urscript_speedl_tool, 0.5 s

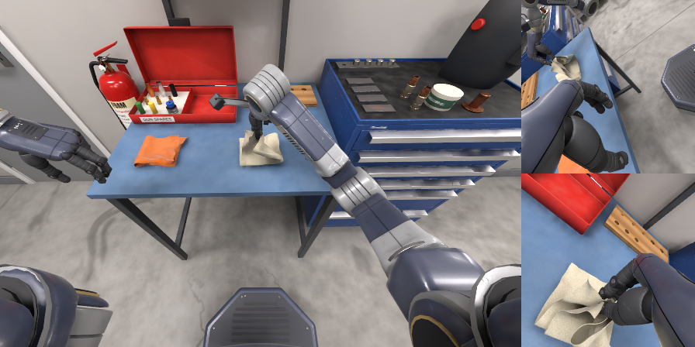R -9 389 460, 0 100 4, -5 -4 100, 0, tips 14 39 125, 24 48 125, 6 50 126, -10 43 56, -22 41 51. L -390 339 254, 0 100 0, -100 0 -8, 65, tips 15 -7 124, 24 -86 125, 7 -87 125, -10 -41 66, -21 -39 59. Base. Head 0 52. Camera 1339, 0 79 61, 100 0 0

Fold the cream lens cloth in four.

speedl(in_tool([0.003, 0.068, 0.047, 0.45, -0.01, 0.00]), a=5) # right
rq_move(255) # right
set_thumb([0.000, 0.000, 0.000]) # right
set_index([0.000, 0.000, 0.000]) # right
set_middle([0.000, 0.000, 0.000]) # right
set_ring([0.000, 0.000, 0.000]) # right
set_little([0.000, 0.000, 0.000]) # right
speedl(in_tool([0.000, 0.000, 0.000, 0.00, 0.00, 0.00]), a=5) # left
rq_move(84) # left
set_thumb([0.000, 0.000, 0.000]) # left
set_index([0.000, 0.000, 0.000]) # left
set_middle([0.000, 0.000, 0.000]) # left
set_ring([0.000, 0.000, 0.000]) # left
set_little([0.000, 0.000, 0.000]) # left
set_base([0.000, 0.000, 0.000])
set_head([0.00, 0.00])
